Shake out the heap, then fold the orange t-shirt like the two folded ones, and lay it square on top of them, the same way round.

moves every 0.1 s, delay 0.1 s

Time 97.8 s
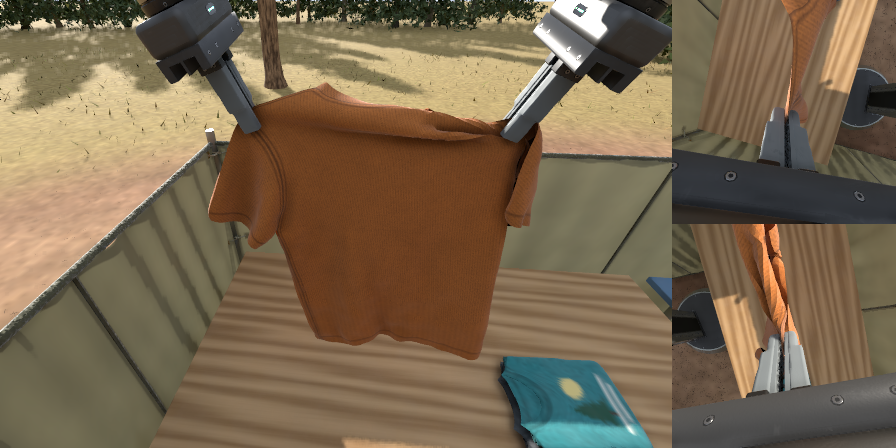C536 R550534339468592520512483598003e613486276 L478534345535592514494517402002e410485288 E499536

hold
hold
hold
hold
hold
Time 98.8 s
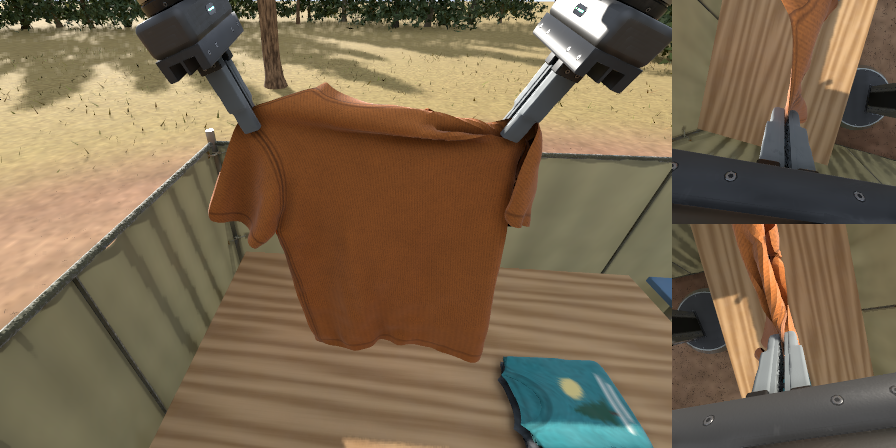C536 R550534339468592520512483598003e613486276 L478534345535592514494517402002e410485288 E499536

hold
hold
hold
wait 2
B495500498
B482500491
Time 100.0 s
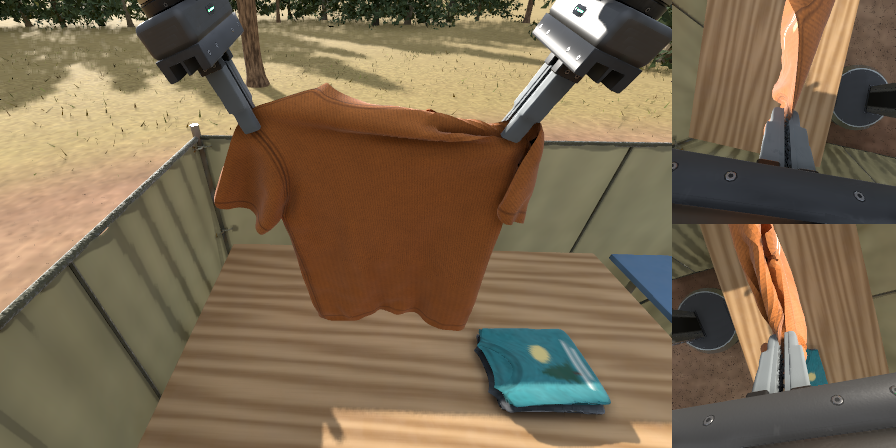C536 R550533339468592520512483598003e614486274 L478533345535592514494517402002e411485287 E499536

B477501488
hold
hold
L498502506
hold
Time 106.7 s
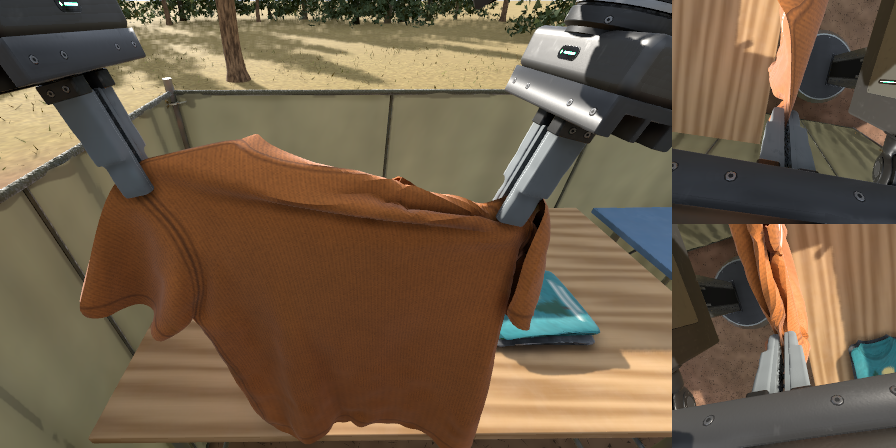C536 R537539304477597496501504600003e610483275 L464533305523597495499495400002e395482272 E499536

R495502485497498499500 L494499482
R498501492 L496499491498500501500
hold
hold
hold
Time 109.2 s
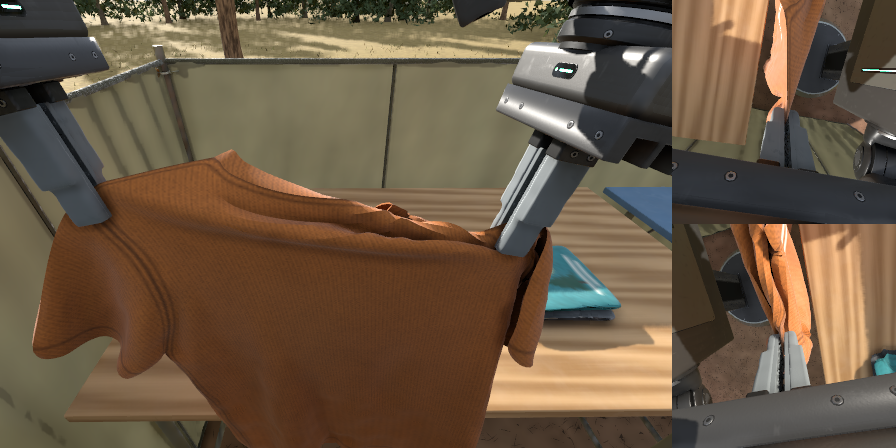C536 R534540298479597491498508600003e609483275 L461533297521597492499491400002e392482269 E499536

E502527
E503551
E504564
E504556
hold
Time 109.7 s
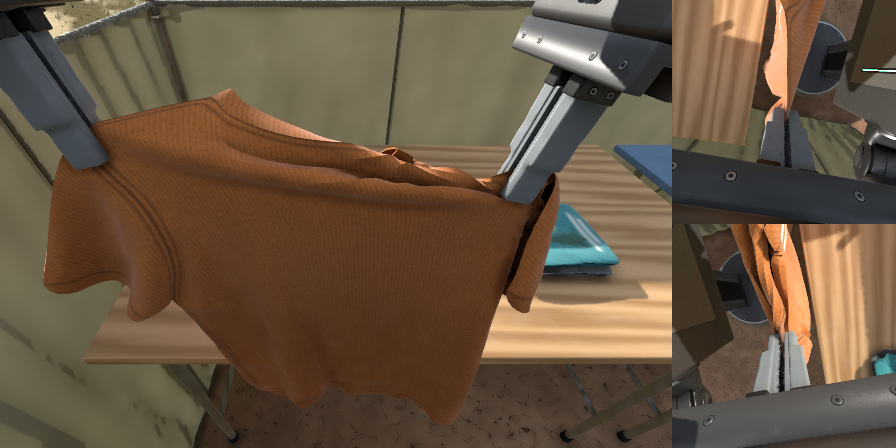C545 R535537299479597492500508600003e610480276 L462530299521597491498492400002e393479271 E500545

hold
hold
hold
hold
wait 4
R500507501 L500506501
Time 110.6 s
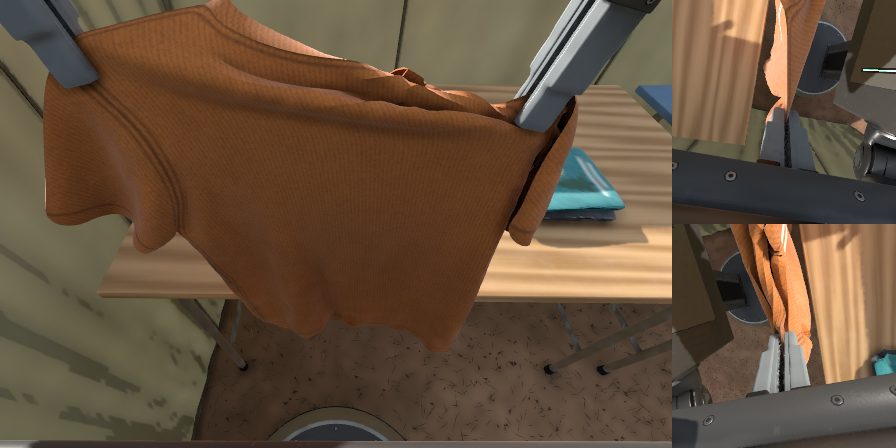C552 R535535300479597492500508600003e610478276 L463527301520597491497492400002e393477274 E500552

R500516502 L500513502
R500524505499500500500 L500521505
R500529508 L500526507499499500500
R500530509 L499528509
R501528509 L499526510
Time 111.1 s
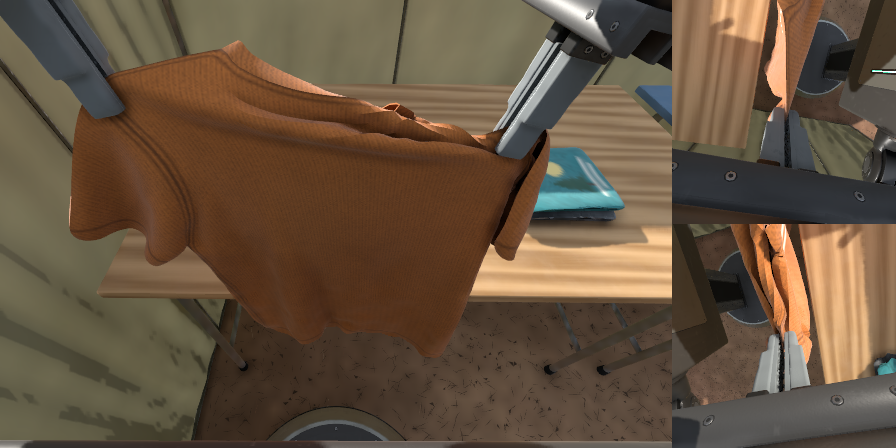C552 R535545302479597491500509600003e612483283 L463537303520597491498491400002e390482281 E500552

R501526511501500499500e499508512 L499524512501500500500
R501525513502500499500e497506511 L500524514502500500500
R500523515502500499500 L500523518502500500500
R500522516502500499500 L500522520502500501500
R501521519502500499500 L499521523
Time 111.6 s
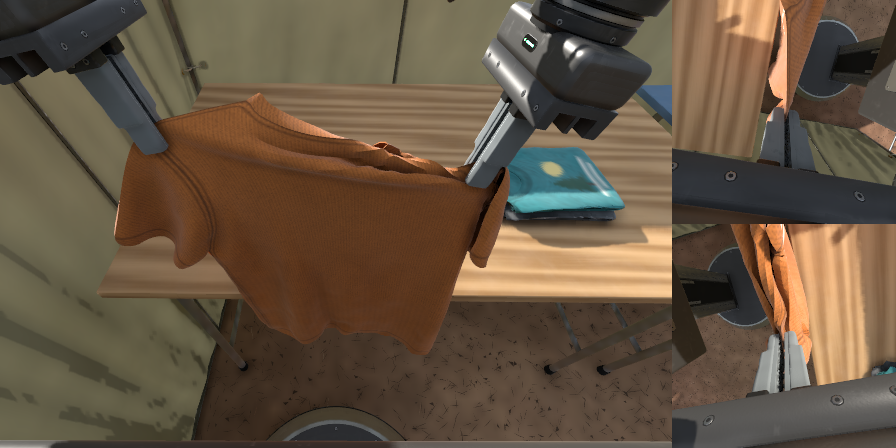C552 R535558309480598493500508600003e610487290 L463549311520598493498493400002e390487288 E500552

R501521520502500499500 L499521525502500501500
R501520521502501499500 L500521526502500501500e507506513
R501519522502501499500 L500520527502499501500
R501518522502500499500 L499520528502499501500
R501518523502500499500 L499519529502500501500
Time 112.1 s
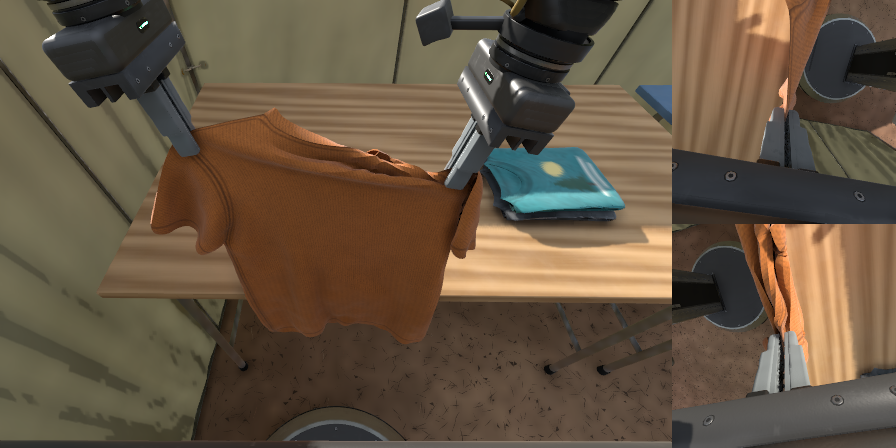C552 R536568319481598496501504600003e607492298 L463560324519598495499496400002e394491296 E500552

R500519523502500499500 L499520529502500501500
R500519523502500499500 L500520528503500501500
R501518523503500499500e492507511 L500520526
R501518522e492506510 L500520525502500501500
R501518521503501499500e492508511 L499520525502499501500
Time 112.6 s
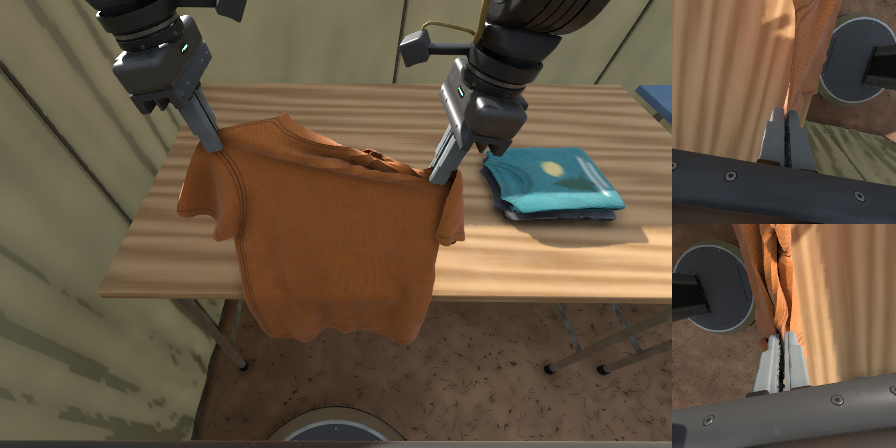C552 R536577330482598498501502600003e604496303 L463569336518598498499498400002e398495302 E500552

R501519522e492510512 L499520526503499501500
R501519523503500499500e492511512 L500521525503500501500
R501519523503500498500 L500521525503500501500
R500519522 L500521525
R500518522502501499500 L499521524503500500500
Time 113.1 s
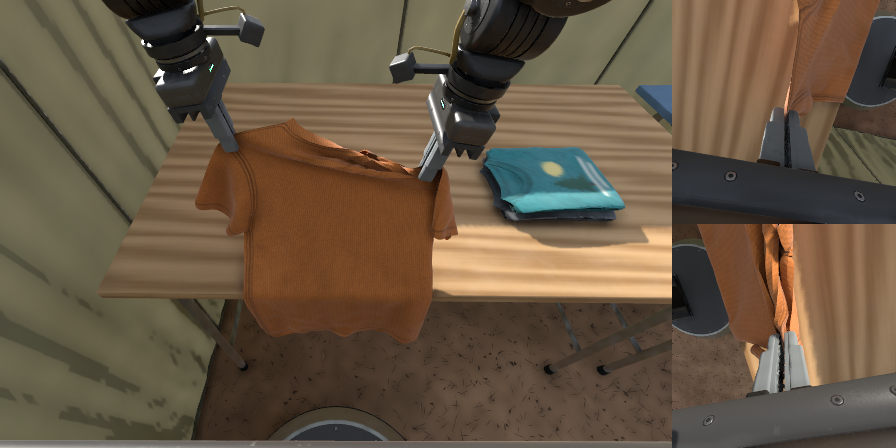C552 R536587342484599503501497600003e599502310 L463580351516599502499502400002e404502311 E500552

R501518523503500499500 L500521525503500501500
R501518523503500499500 L499521525503500501500
R501517523503500499500 L500520525503499501500
R501517524503501499500 L500519525
R500516524503500499500 L500518525503500501500
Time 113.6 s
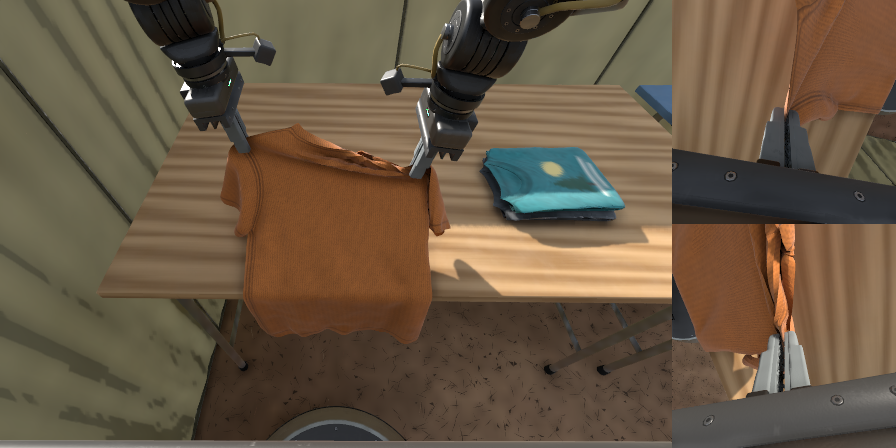C552 R536597354485599507501494600003e595508316 L464591363515599506500507400002e409509318 E500552

R500515525503500499500 L500518526503500501500
R501513526 L499517527503500501500
R501512526502501499500 L500517527
R501512526503501499500 L500515527503500500500
R500512527 L500515527
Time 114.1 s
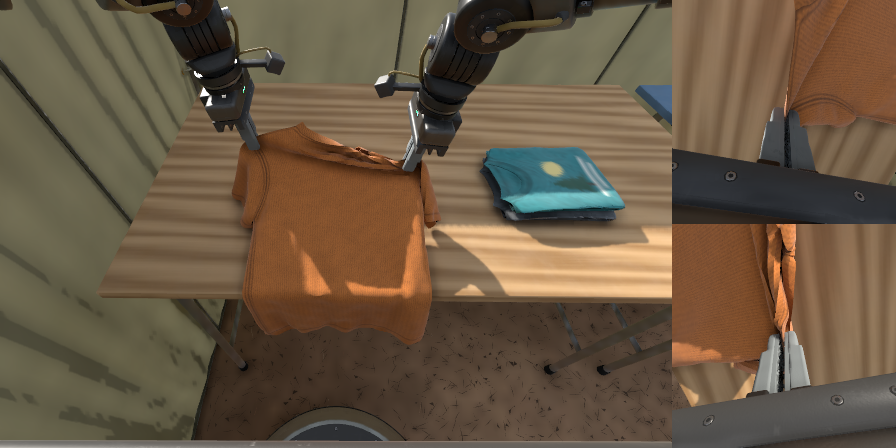C552 R536603365486599509502491600003e591513320 L464599376514599509499510400002e415515322 E500552

R500511527503500500500 L499514528503499500500
R501511528 L500514529
R501510529503500500500 L500513529503500500500
R501509529 L500512529503500500500
R500508529503500500500 L500512529503500500500
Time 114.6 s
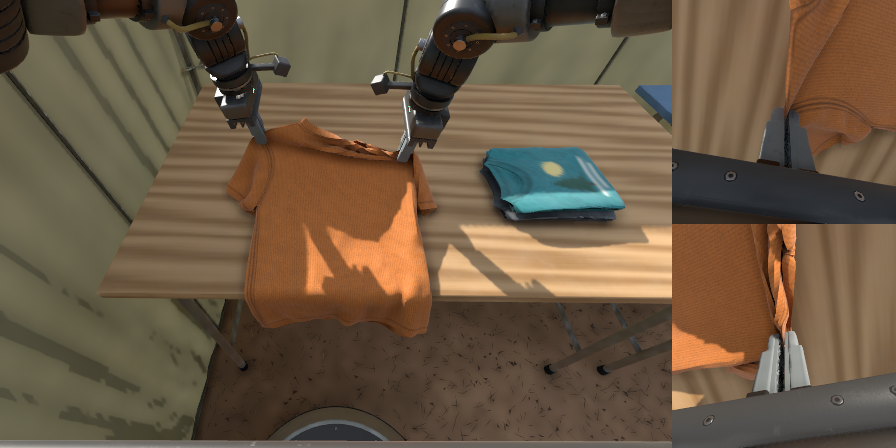C552 R536610381486598514502486599003e582521325 L464608392515598513500513401002e426525328 E500552

R500507529 L500512529503500501500
R501507525502500499500 L500509525
R501505519502500499500e488513505 L500506519502499500500
R500502510 L500503510
hold
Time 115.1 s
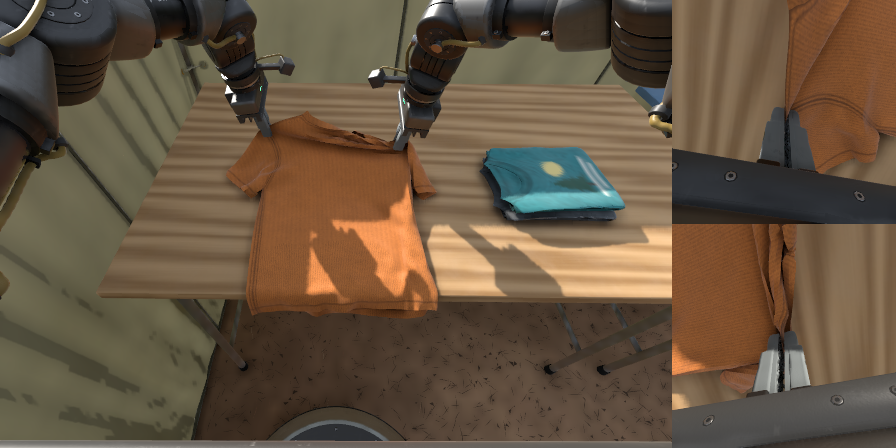C552 R536613393486598516502484599003e575527328 L464612404514598516500516401002e437533331 E500552

L500499500
hold
hold
hold
hold
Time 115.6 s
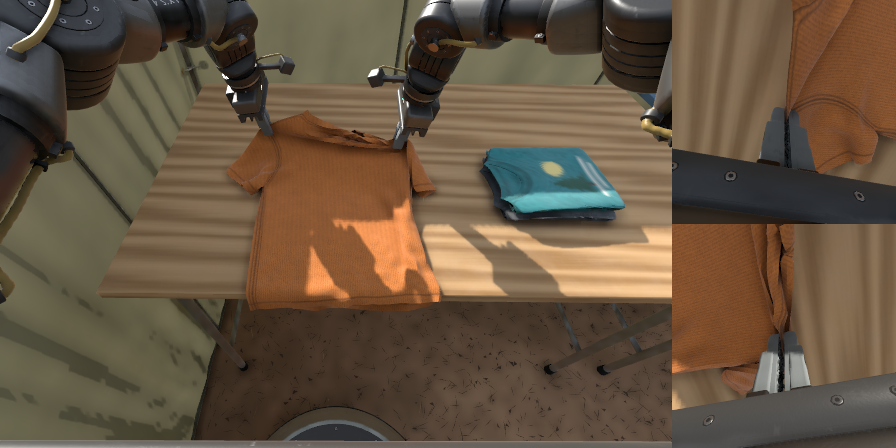C552 R536613393486598517502483599003e575527328 L464612404514598517500517401002e437533331 E500552

hold
hold
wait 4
R500503502 L499503502500500501500
R500506505499500499500 L499507504
R501511506498500498500 L500512506500500502500
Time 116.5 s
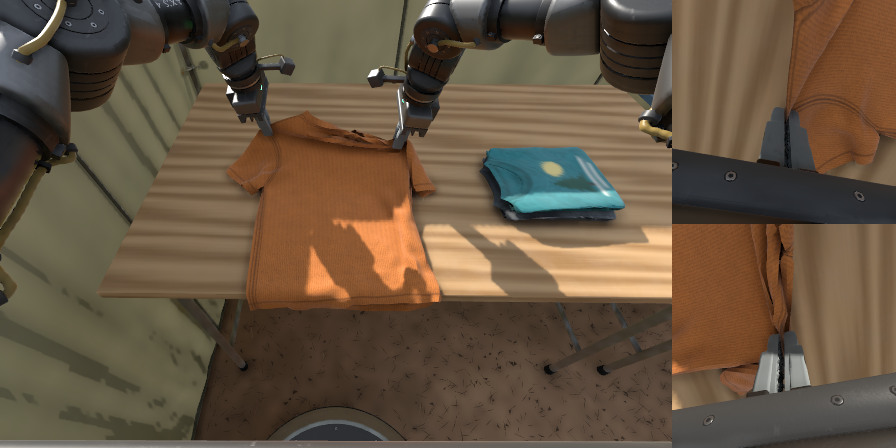C552 R536614394487598517502483599003e575528328 L464613405514598517500517401002e438534331 E500552

R501513507498500498500 L499514507
R500514505498500498500 L500515505500500502500
R500514502498501498500e487517504 L500515503500500503500
R500515498497500497500 L501516502500500503500
R500517496496500497500 L501517501500500503500
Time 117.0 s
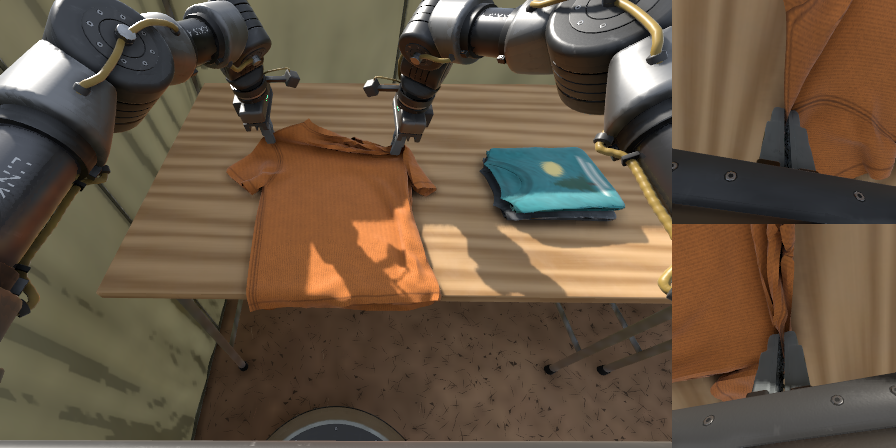C552 R536622396490599512502488599003e566536331 L464622407510598516500516401002e445543332 E500552

R500516497497500497500 L500516501499500502500e514520500
R500515499497500498500 L500514501498499502500
R500511503498500499500e482519500 L500510501
R500508505498500499500 L500507502
R500505503 L500504502
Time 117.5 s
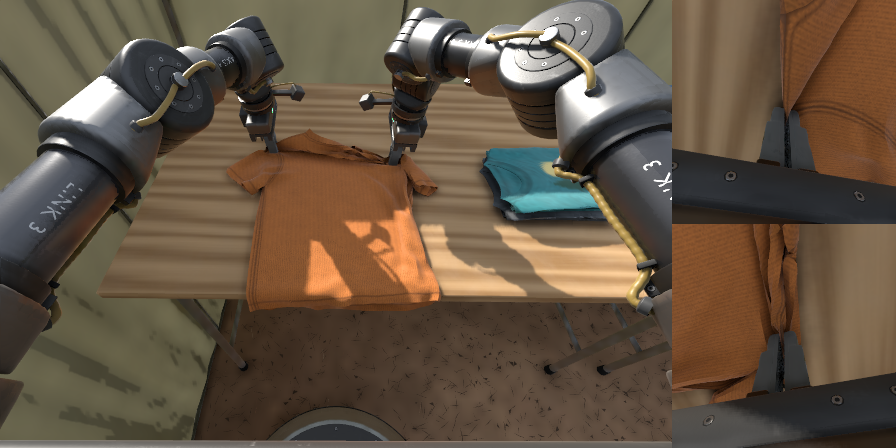C552 R536628396493600507502493600003e558545331 L464628408507599514500514401002e451551332 E500552

hold
hold
hold
R500503501500500501536 L499501500499500500538
L499501500
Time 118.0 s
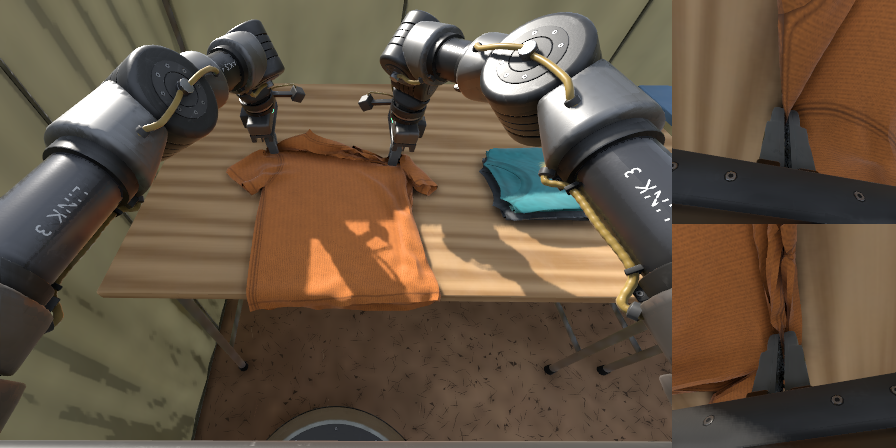C552 R536628397493600507501493600003e557545331 L465628408507599514500514401002e452552332 E500552

R500502500500500500500
R500502500
hold
hold
hold
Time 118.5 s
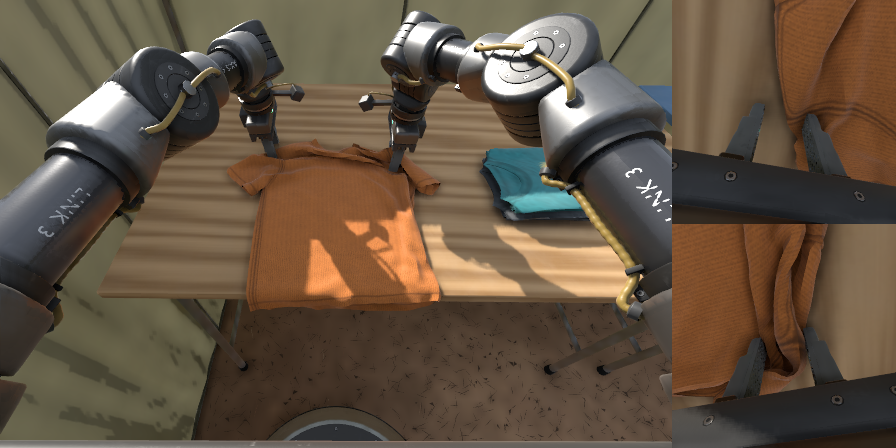C552 R536629397493600507501493600039e557545331 L464628408507599513500513401040e452552332 E500552

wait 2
R500494501 L500495501501501500500
R500486502501500500500 L500487502
R500476504 L500476502503500500500
R500469504502500500500 L500470500503499500500
R500467504 L499466500503500500500
R500468504501500500500 L499468500503500500500
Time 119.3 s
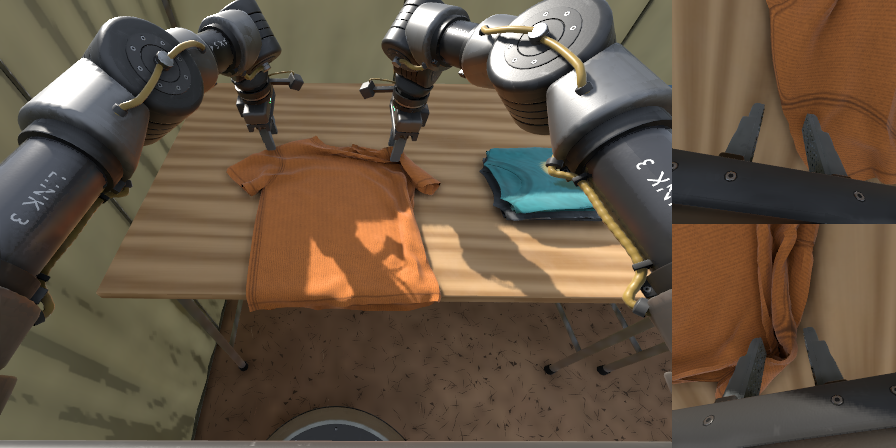C552 R536620398493599508501492600039e557540331 L464620409507598517500517401040e450544331 E500552

R500474504501500500500 L499473501503500500500
R499480502501500500500 L500480501
R500489501 L499489500
hold
hold
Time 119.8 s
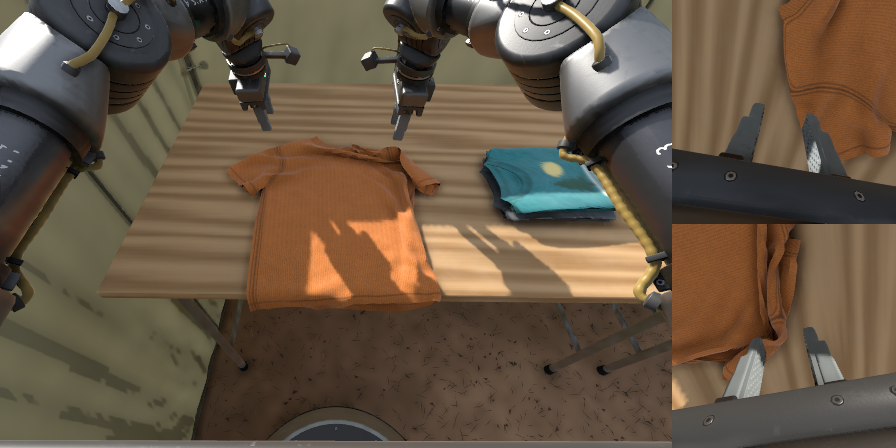C552 R536608399493599510501490600039e555533329 L464608409507598520500520402040e447535331 E500552

hold
R499505501501500499496
R499512501502500497488
R499519502502500495500
R499524502502501495500 L500500500
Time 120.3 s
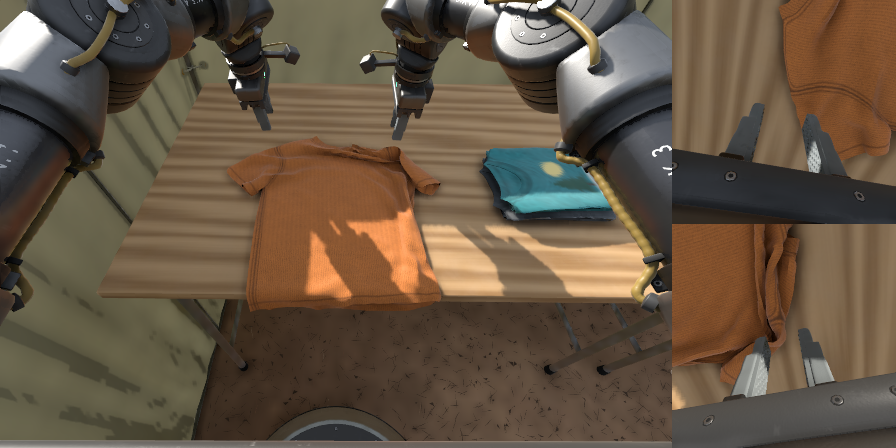C552 R536610400495599511501489599027e555534330 L464608409507598520500520402040e446535331 E500552

R499526502502501497500 L500500500
R499525501
R500521501
R500516500
R500509500
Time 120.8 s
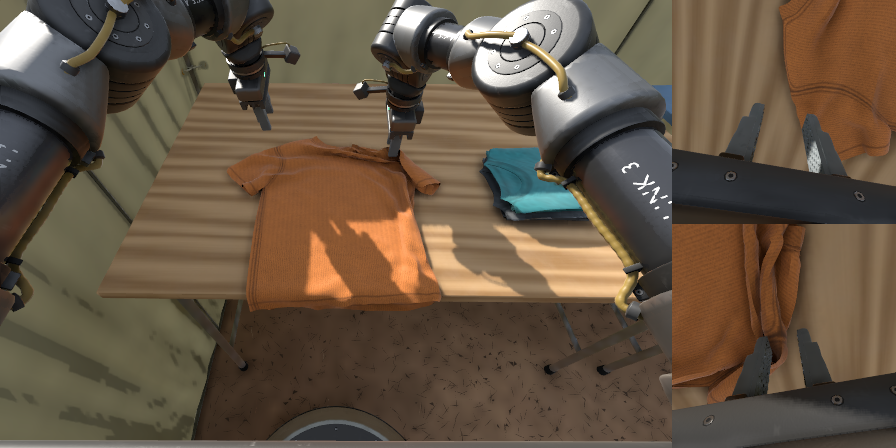C552 R535624401500599513502487599027e553543330 L464608409507598520500520402040e446534331 E500552

hold
hold
hold
R500500500500500499472
hold
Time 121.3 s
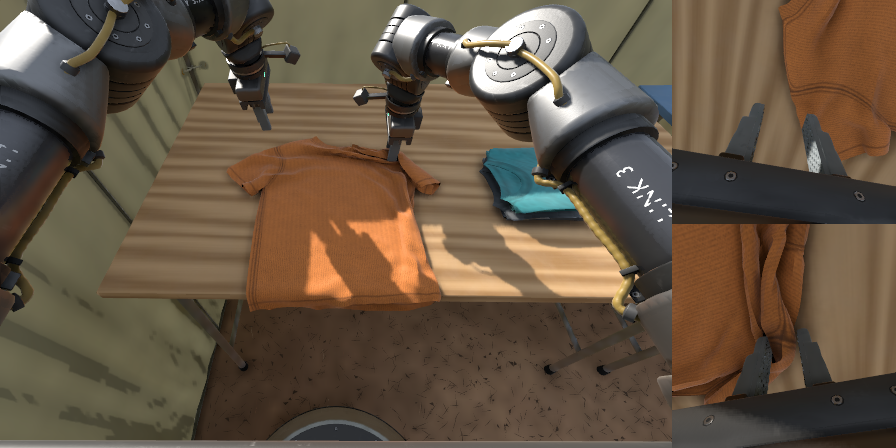C552 R536625401500599513502487599027e553544331 L464608409507598520500520402040e446534331 E500552

hold
hold
hold
hold
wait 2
R503497503501500500500
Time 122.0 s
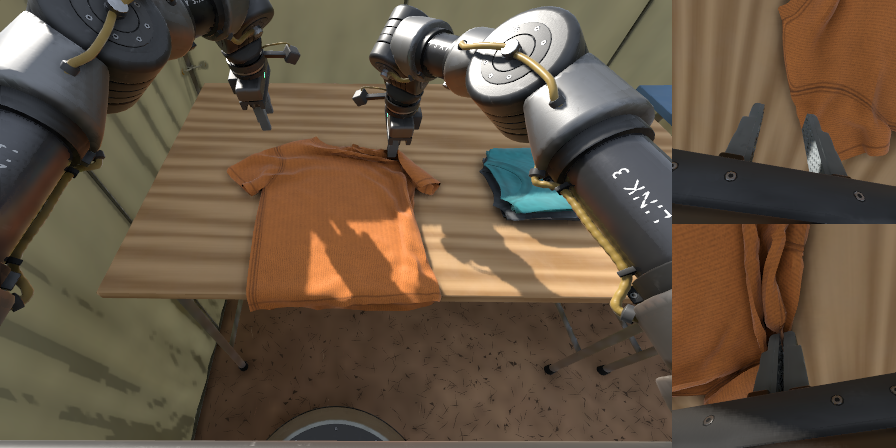C552 R535625401500599513501487599002e552544330 L464608409507598520500520402040e447534331 E500552

R506495506502500500500
R510494510503500500500
R512496513503500500500
R513500514504500500500
R512504513504500500500
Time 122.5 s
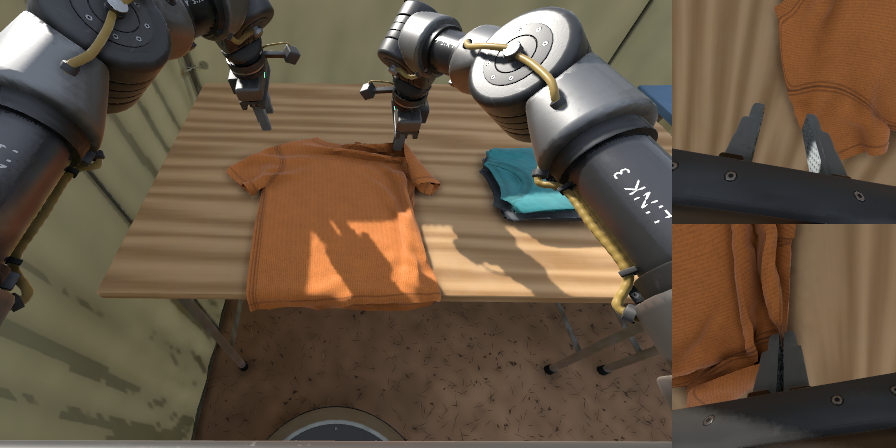C552 R540624406500598518501482598002e554545331 L464608409507598520500520402040e446534331 E500552

R512506511504500500500
R509505509503500500500
R505503505502500500500
hold
hold
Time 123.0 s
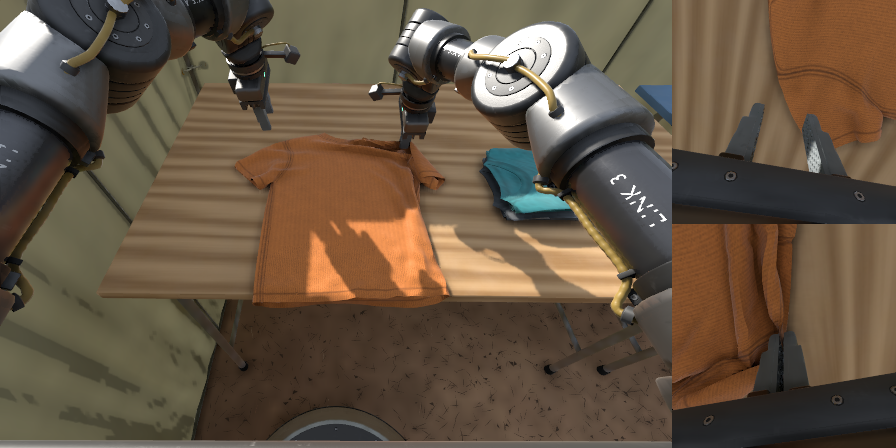C552 R544626409500598522501478598002e556547331 L464608409507598520500520402040e446534330 E500552

hold
R500500500
hold
hold
hold
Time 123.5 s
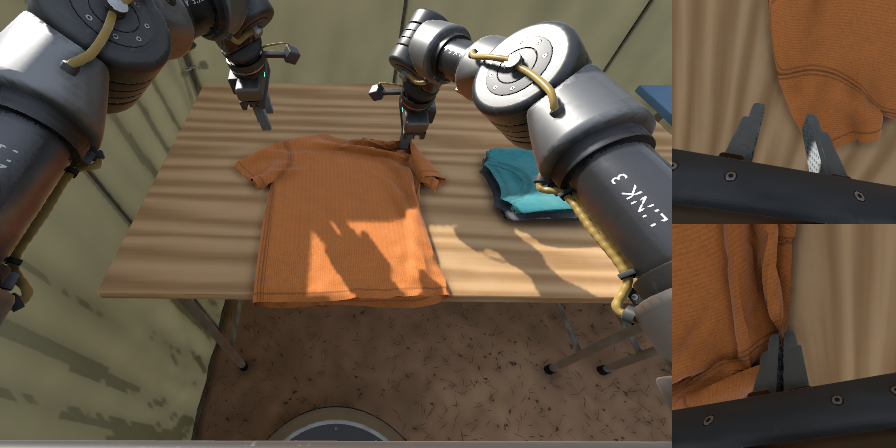C552 R544626410500598522501478597002e556547331 L464608409507598520500520402040e446534331 E500552

L508500489500500498497
L518500478499500497500
L528499466498501496500
L534499459497501495489
L537499456497501494500
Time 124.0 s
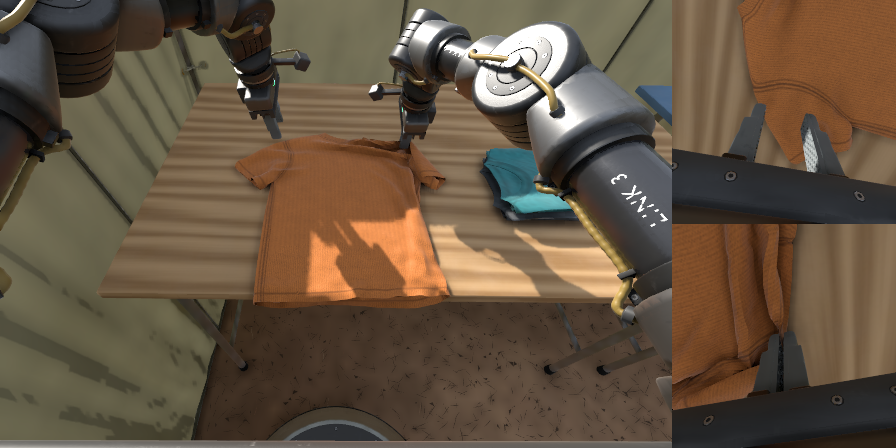C552 R544626409500598522501478598002e556547331 L472608399511598519500519402031e439529330 E500552

L536500457497501494495
L534501458497501494500
L533501459496501494494
L531501461496501494500
L531502462496501494495
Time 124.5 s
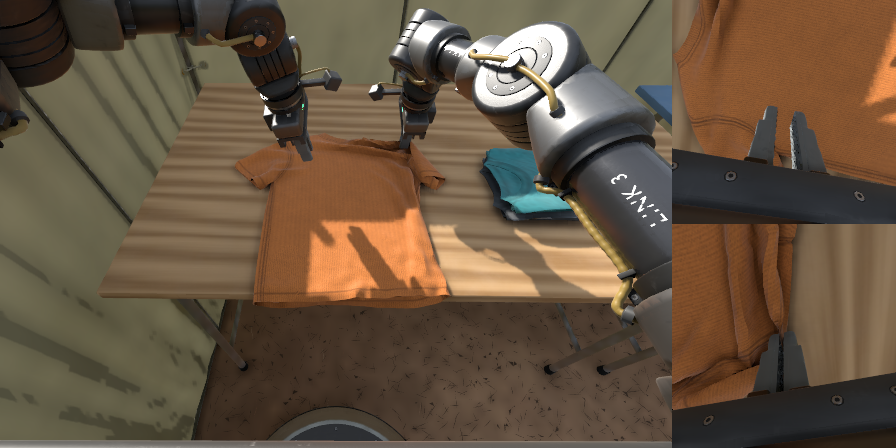C552 R544626410500598522501478598002e556547331 L490608377521597514500514401016e429526329 E500552

L529502463497501494500
L528502465497501494497
L527502466497501494500
L526502467497501494495
L525502468497501494500
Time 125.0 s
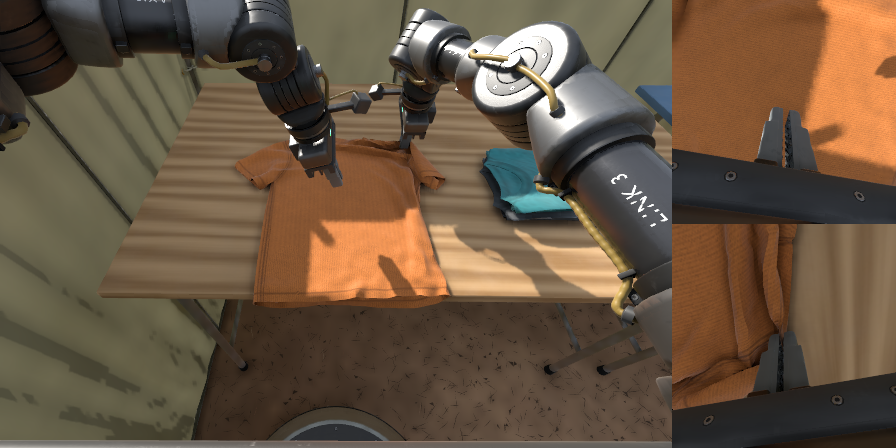C552 R544626410500598522501478598002e556547331 L506609357532594508500509400000e427529329 E500552

L524503470497500494500
L523506470497500495500
L524511469497501497500
L524516469497501498500
L523520470497501498500
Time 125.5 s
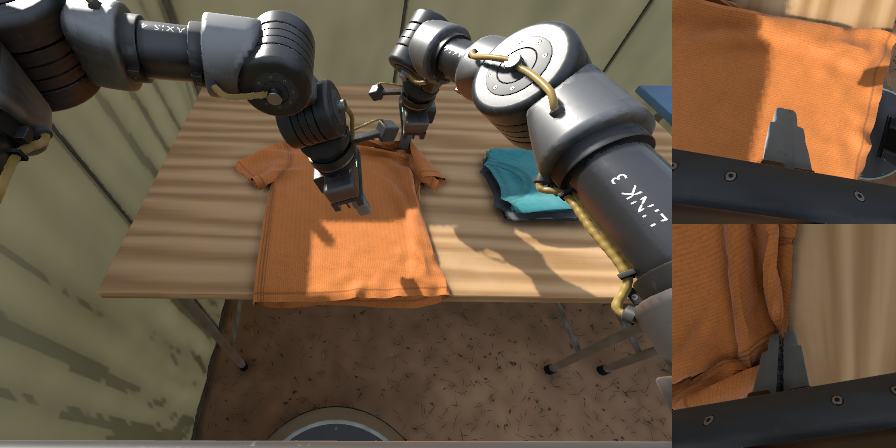C552 R544626410500598522501478597002e556547331 L518614341539592503500504400000e432535331 E500552

L519521475498501497500
L514521481498501497500
L507518489
L503514495499500499500
L501512499
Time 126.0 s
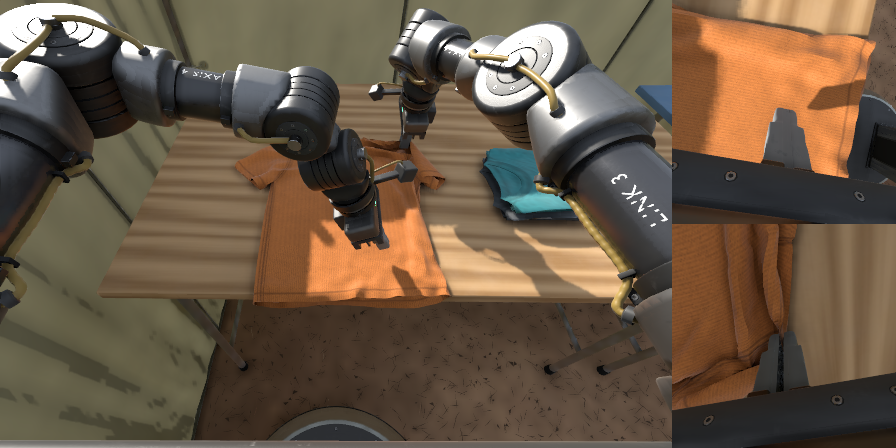C552 R544626409500598522501478598002e556547331 L524623332542591500499500400000e436544332 E500552

L500510500
L500509500
L500508500
L500506500
L500503500
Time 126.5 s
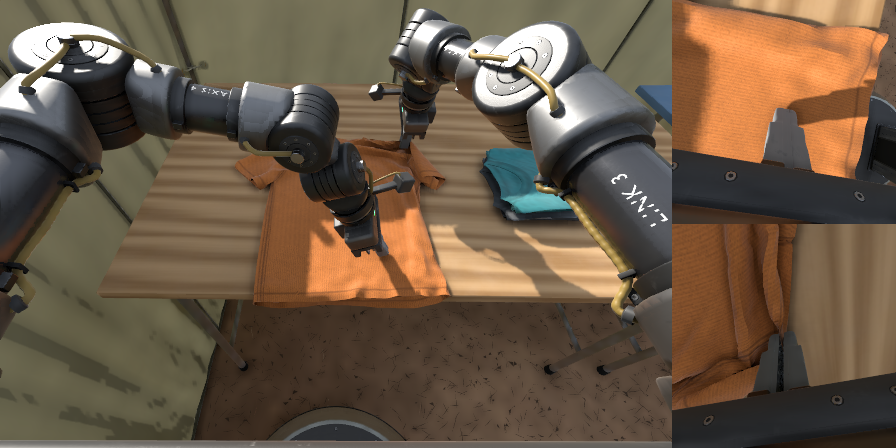C552 R544626409500598522501478598002e556547331 L525628333543591500499500400000e436547333 E500552

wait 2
L500501499
L500502499
R500501501 L500502499
L500502498
R500501501501500500500 L500502497
R501500502 L500502496
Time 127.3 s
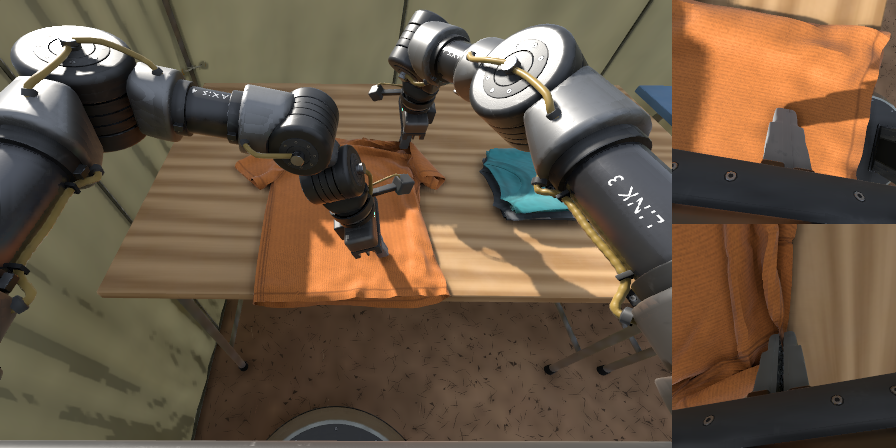C552 R544626410500597522501478597002e556547331 L525628332543590500499501400000e436548333 E500552

R501500502 L499502495
L499502495
R500501502501500500500 L499502495
Re498505500 L499502493
R501501502 L499502492
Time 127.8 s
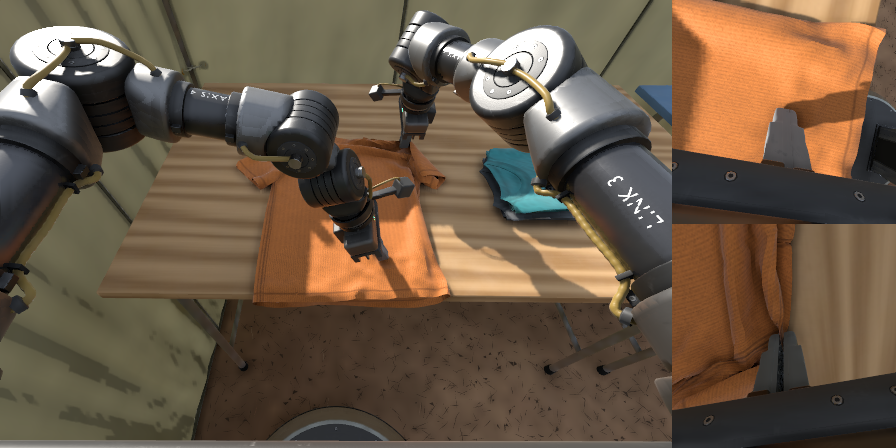C552 R544626411500597524501476597002e555549331 L524628330543590500499501400000e436548333 E500552

R500501502 L498502492
R500501502 L498502493
R500500502501500500500 L499502494
L500503496
L500503497
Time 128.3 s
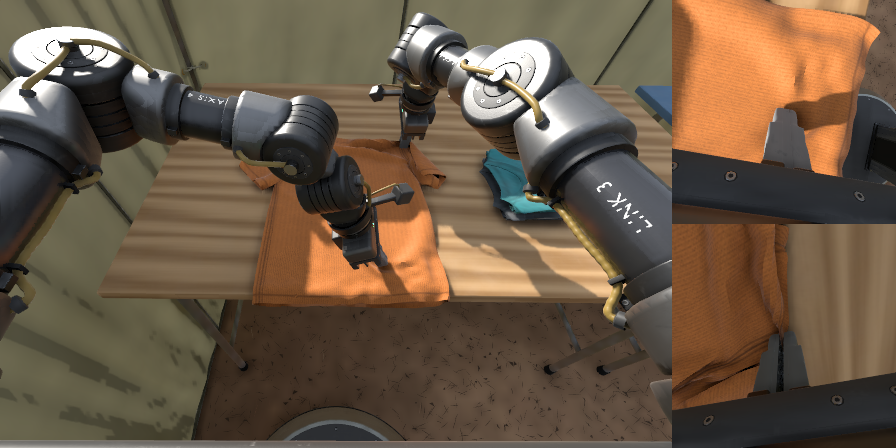C552 R544627411500597524501476597002e554550331 L524628327543590500499501400000e435548333 E500552

hold
hold
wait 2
R500500501500500500533
hold
hold
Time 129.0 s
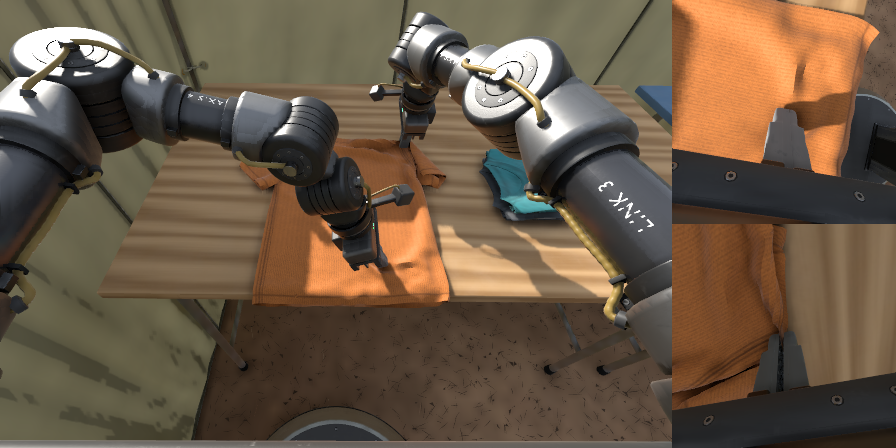C552 R544627411500597524501476597009e554550331 L524628327543590500499501400000e435548333 E500552

hold
hold
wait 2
R500498500 L500501499
R500488502 L499491500
R501477504 L499480500
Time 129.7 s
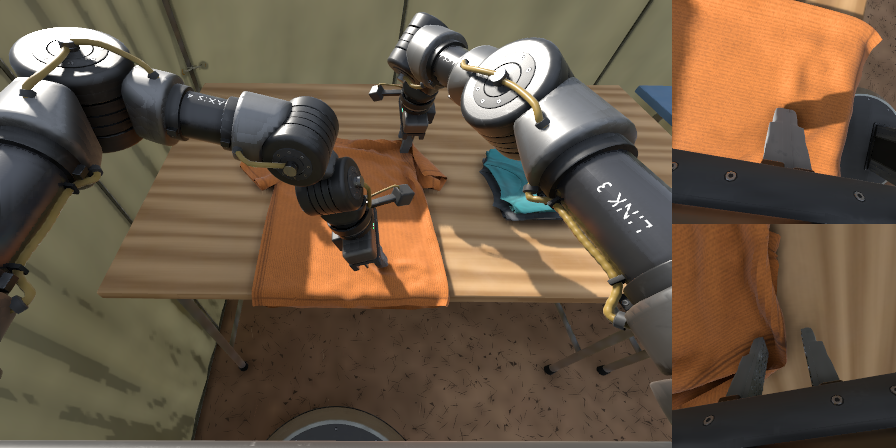C552 R544626412500597524501476597035e553550331 L524628327543590500499500400000e435547333 E500552

R502468503500502500500 L498469503500497501500
R503467499499505501500 L496465505499495501510
R506470493498511502500 L492466509498489502507
R508477486497516503500 L487471513498485504509
R510482477497518504500 L481475517498483505500
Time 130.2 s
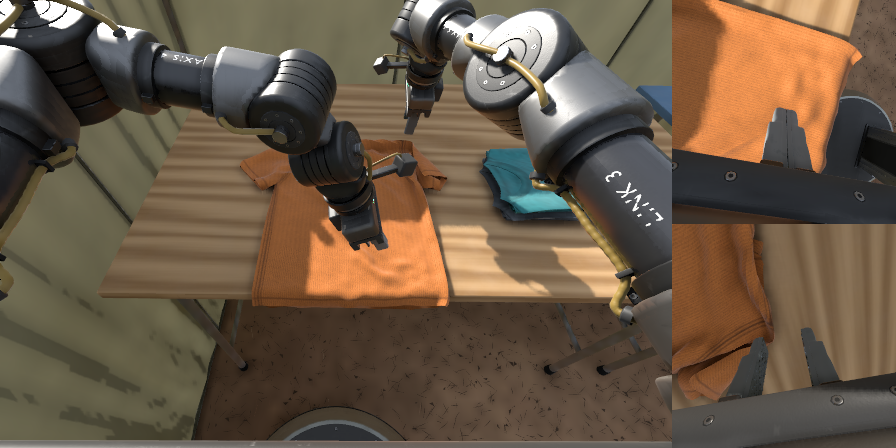C552 R546611411501597523512478597035e554540330 L521613330540591503510499401004e433534331 E500552

R512483469497518504503 L477476520498482505509e489474493
R514481463497517503500 L473478522497482505500
R513483459497517503500e558470489 L470479524497482505503
R511486457497517503500e551471486 L470482525498482504500
R510491455497518503500e544476485 L470484526498482504504
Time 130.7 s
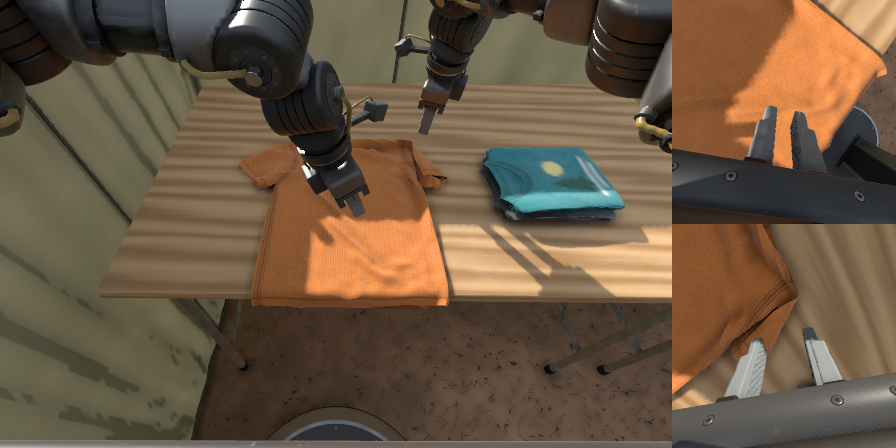C552 R552602394501598518543483589038e582524326 L508600341530595510541497409016e426523327 E500552

R508494456497518504500e537480485 L473486526498482505500
R506497457496518504503e530484486 L477487525498482504503
R503499459496518503500e522486488 L481488523499484502500
R500501461496519502500e517490490 L483489523501485499503
R499501462496519502500e514490490 L483490523502486498500
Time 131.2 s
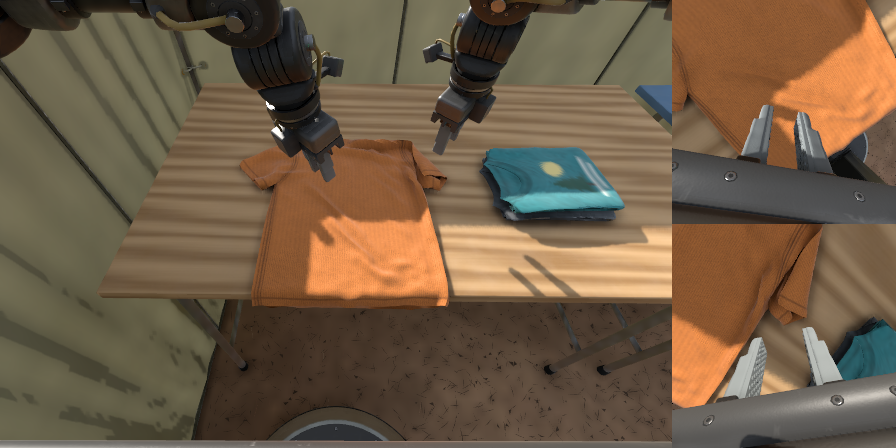C552 R555600374501599514568489573041e595517320 L496594353522597514565497424023e423519326 E500552

R499501461496519502500e512488489 L484490523502485497503
R500501460496518501500e512490490 L485490523501486497500
R500501459496518501500e513495492 L486490523501486497503
R500501459496519502500e514498493 L486491524502485497500
R500501460496518502503e513497492 L487492524502485497503e497494497
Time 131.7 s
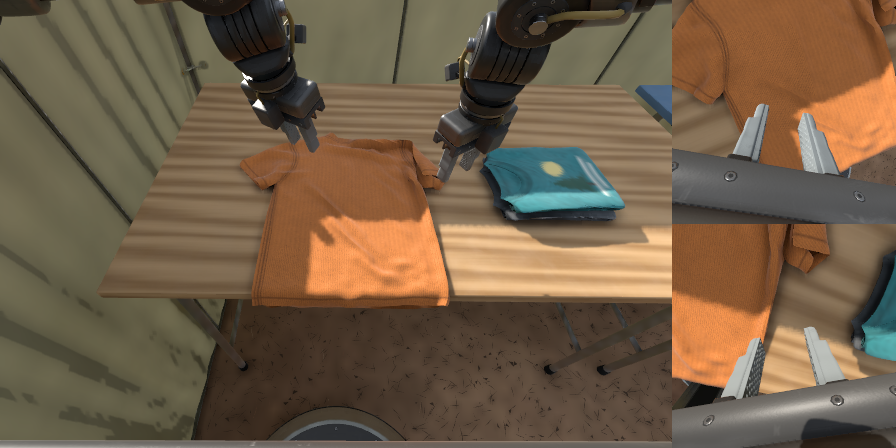C552 R555599354502600509588494547041e602512315 L488589365522595522582494443032e418518324 E500552

R500501458496518501500e510491490 L488493524502486498500
R500500457496519501500e508489490 L489493524502486497503
R499500457496519501500e509492491 L490495523502486497500
R499501458497518501500e509496493 L491497524502486497500
R500501464497515501500e509498494 L493499520501488498500
